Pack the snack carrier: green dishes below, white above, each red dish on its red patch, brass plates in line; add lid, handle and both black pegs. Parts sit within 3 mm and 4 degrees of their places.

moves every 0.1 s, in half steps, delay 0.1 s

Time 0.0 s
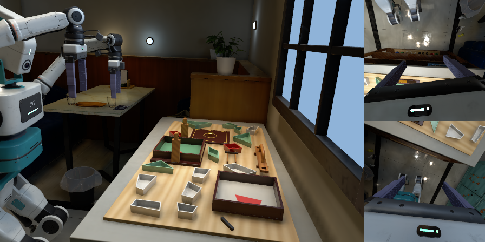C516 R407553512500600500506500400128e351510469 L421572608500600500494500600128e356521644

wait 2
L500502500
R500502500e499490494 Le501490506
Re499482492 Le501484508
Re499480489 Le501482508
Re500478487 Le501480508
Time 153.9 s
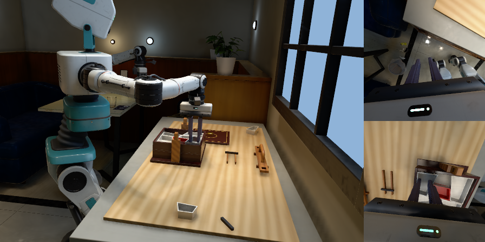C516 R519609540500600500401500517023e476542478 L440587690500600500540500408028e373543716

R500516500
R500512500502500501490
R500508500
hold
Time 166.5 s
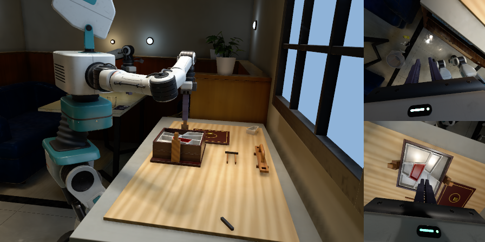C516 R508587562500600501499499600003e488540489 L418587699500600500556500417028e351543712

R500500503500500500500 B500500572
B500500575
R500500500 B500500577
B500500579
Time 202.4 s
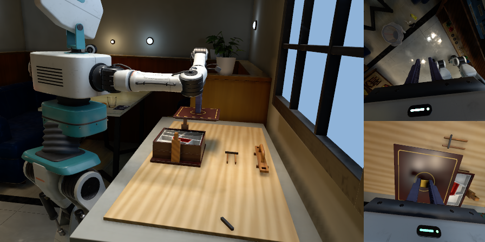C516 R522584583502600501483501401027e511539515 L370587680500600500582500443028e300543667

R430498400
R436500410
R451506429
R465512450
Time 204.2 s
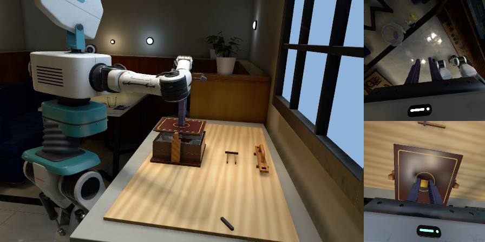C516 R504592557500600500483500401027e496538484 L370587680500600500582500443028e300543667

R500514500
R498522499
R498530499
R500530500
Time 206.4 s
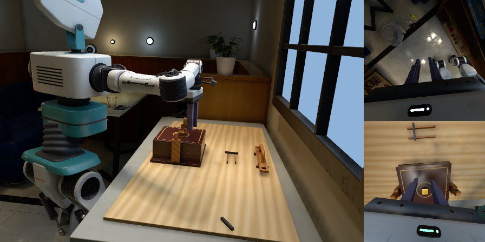C516 R519596554502600499458500409044e496538483 L370587680500600500582500443028e300543667

R623510479502562491500
R623510479502562491500
R624512480503562490500
R624512480504564488500
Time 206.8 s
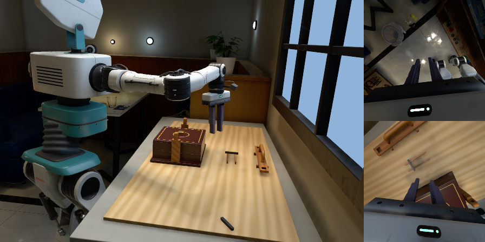C516 R546598550506600499422504438035e499539488 L370587680500600501582500443028e300543667

R624512480504564488500
R624510480506562489500
R619510481506558489500
R612510483506556489500e528504568 Le499500502
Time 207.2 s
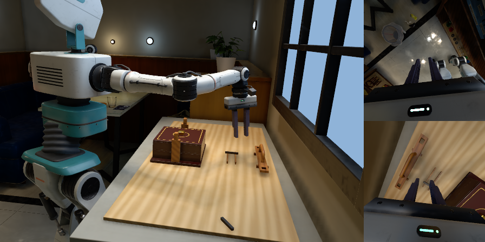C516 R573600545512599498402511482035e505541498 L370587680500600501582500443028e300543667

R592510486505546491500e525500562
R571512490505534491500
R546516493503522492500
R525516497501512496500
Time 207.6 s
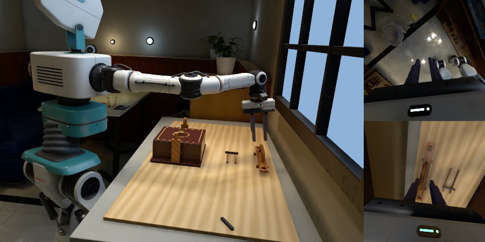C516 R590603542515599498402516513035e511542512 L370587680500600501582500443028e300544667

R511510499
R504504501
hold
hold
hold
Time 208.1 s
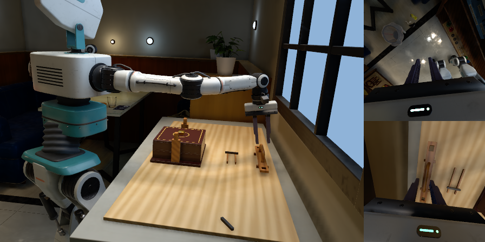C516 R593605542517599497403517517035e512543516 L370587680500600500582500443028e300544667

R502510501500500497500
R502522501
R502526501
R502526501
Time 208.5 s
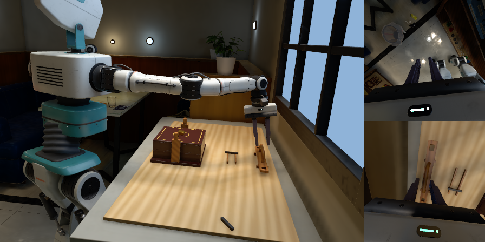C516 R593608542518598497403518517035e511543515 L370587680500600500582500443028e300544667

R500528500
R500526500
R500520500
R500514500500500500464
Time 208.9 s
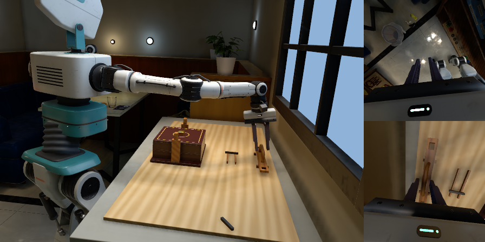C516 R593614542518598497403518517035e511545515 L370587680500600500582500443028e300544667

R500510500
R500506500
hold
hold
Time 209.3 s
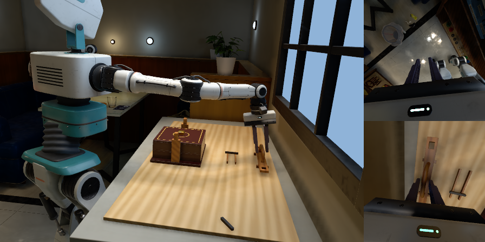C516 R593616542518598497403518517019e511546515 L370587680500600500582500443028e300544667

hold
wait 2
R497484500
R493470502
R479462504
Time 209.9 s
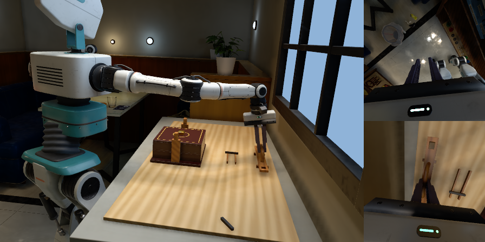C516 R593615542518598497403518516013e511545515 L370587680500600500582500443028e300544667

R462462506
R436462511
R409462516
R391460517
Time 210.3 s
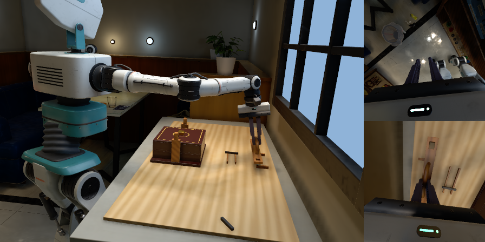C516 R584606544519598497403519517013e508542505 L370587680500600500582500443028e300544667

R382458518
R380456521
R380456521
R377456521
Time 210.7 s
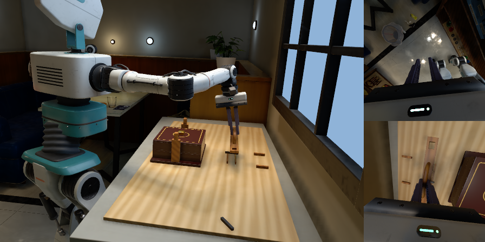C516 R560597548519598497403520516013e501539491 L370587680500600500582500443028e300544667

R378456520
R380456521e493504487
R379456522e500508500
R384460522
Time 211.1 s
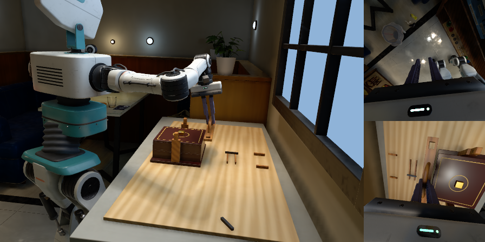C516 R533587552519598497403519517013e497538485 L370587680500600500582500443028e300544667

R394466519
R412480515
R433494511
R458508508
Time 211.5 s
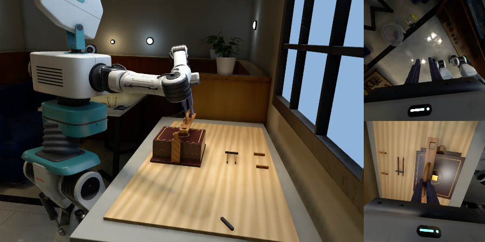C516 R510580556519598497403519517013e498539487 L370587680500600500582500443028e300544667

R478516506
R490512503
R498504503
hold
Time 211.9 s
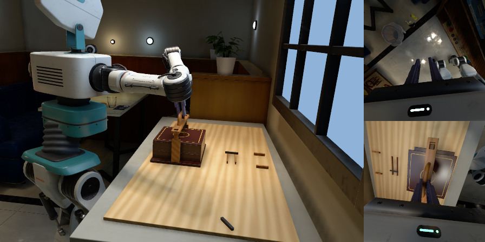C516 R504583557518598497403518517013e499539488 L370587680500600500582500443028e300544667

R500500500
hold
hold
hold
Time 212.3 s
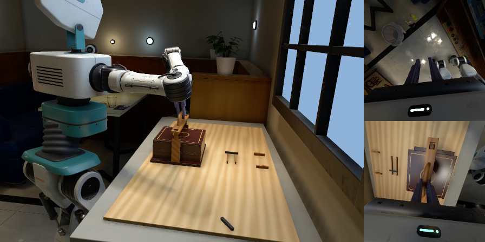C516 R504583557518598497403518517013e499539488 L370587680500600500582500443028e300544667

R502500501
R503502500
R504506498
R503508500
R500508500
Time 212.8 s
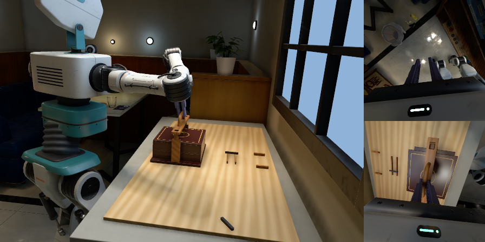C516 R505584557518598497403518517013e499539487 L370587680500600500582500443028e300544667

R500510500
R500510500
R500510500
R500510500
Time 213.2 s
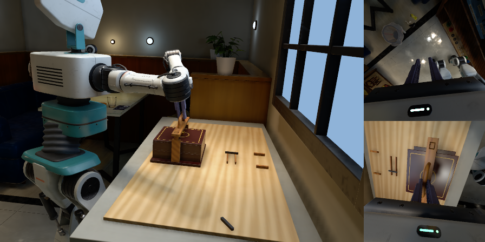C516 R505586557518598497403518517013e498539487 L370587680500600500582500443028e300544667

R500510500
R500510500
R500510500
R500510500
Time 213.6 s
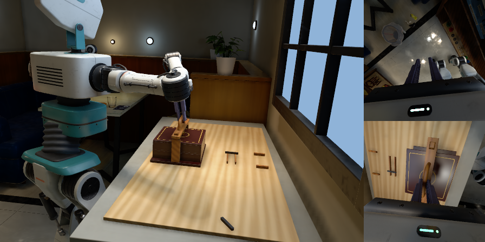C516 R505588557518598497403518517013e498539486 L370587680500600500582500443028e300544667

R500510500
R500510500
R500508500
R500506500499502502519
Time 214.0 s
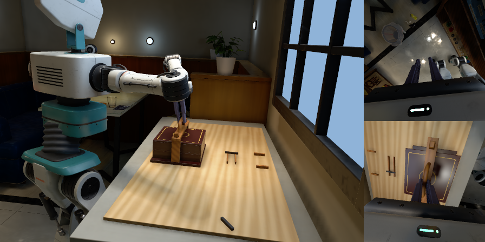C516 R505590557518598497403518517013e497538485 L370587680500600500582500443028e300544667

R500504500
R500506500500500500500
hold
hold
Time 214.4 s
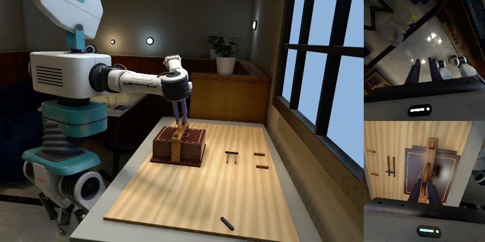C516 R505591557518598496403518517031e497538486 L370587680500600500582500443028e300544667

hold
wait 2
R500484500 L500486500e497484500
R500466500 L500472500e500472503
R501456498502502501500e508504509 L500464500e503468500
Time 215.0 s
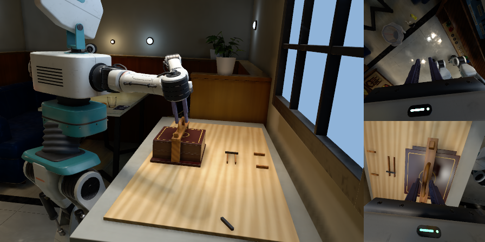C516 R505589557518598497403518517032e497538486 L370585680500600501582500443028e300542667

R502452491502504501500 L500468500e503468500
R508460473502516501500 L500480500
R512474451504528501494
R519490424509544502500e431492426
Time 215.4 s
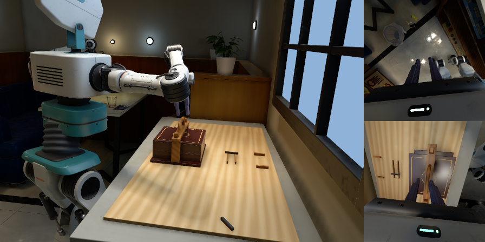C516 R506580553516599497405517525032e497539485 L370580680500600501582500443028e300536667

R524502400510558503500e396466406
R526518388509564502500e372444408
R527528387509564502500e373450429
R529536388509564502500e393476452
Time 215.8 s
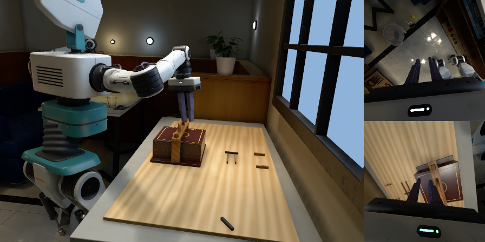C516 R511582531513599498424512564026e476532467 L370580680500600500582500443028e300537667

R529540388509566502500e411504464
R529542388506566502500e431518474
R527542390506564502500e447518484
R527540390506564502500e456512488
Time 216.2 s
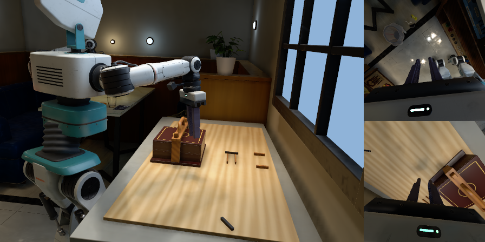C516 R517591506510600498465505594026e456531458 L370580680500600500582500443028e300537667

R529540388505564504500e466506491
R529542388505564504500e481510495 L500500500
R529542388503566502500e490510497
R527542390503566502500e504500501
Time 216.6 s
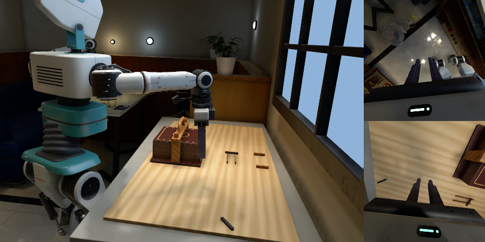C516 R523600481506600500514500599026e448534457 L370580680500600500582500443028e300537667

R529540391503564502500
R529540391502564504500
R531540392500564503500
R530540396500562503500
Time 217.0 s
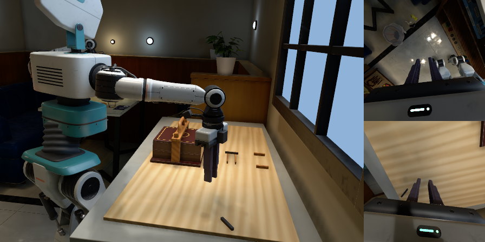C516 R529609456503600500560498580026e451535457 L370580680500600500582500443028e300537667

R526538404500558503500
R523532422499546502500
R520528445499534502500
R515526468499520502500
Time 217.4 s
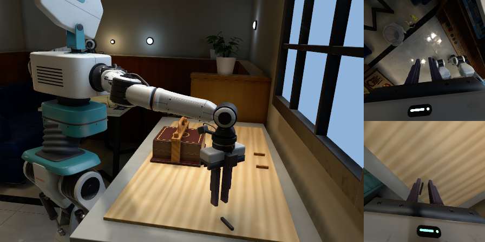C516 R534617437500600501587499550026e461539460 L370580680500600500582500443028e300537667

R509522485497510500500
R505512494
hold
R502500501500500500500
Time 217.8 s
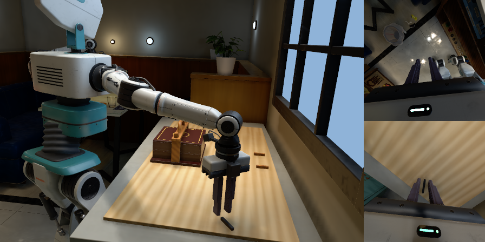C516 R535621433500600500590500543026e466541461 L370580680500600500582500443028e300537667

hold
hold
R503512500e502514501 Le502500501
R504522501
R504524501
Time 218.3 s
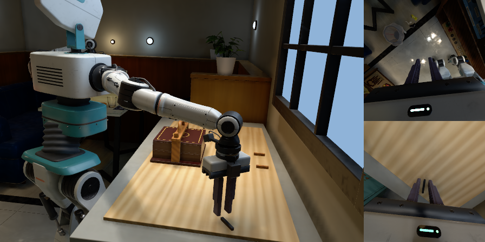C516 R535622433500600500590500543026e467543462 L370580680500600500582500443028e300537667

R501520498500498500474
R500512500
R500506500
hold
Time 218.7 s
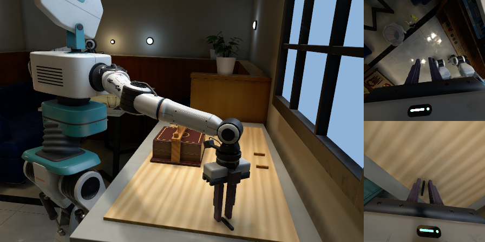C516 R536626433500600500590500544023e468545462 L370580680500600500582500443028e300537667

hold
hold
hold
R500486500
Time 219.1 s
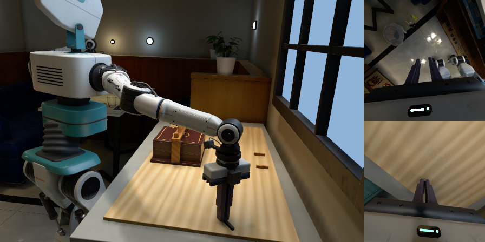C516 R536626433500600500590500544007e468545462 L370580680500600500582500443028e300537667

R498470503
R495460514500498500500
R492458529500496500500
R483458561500490500500
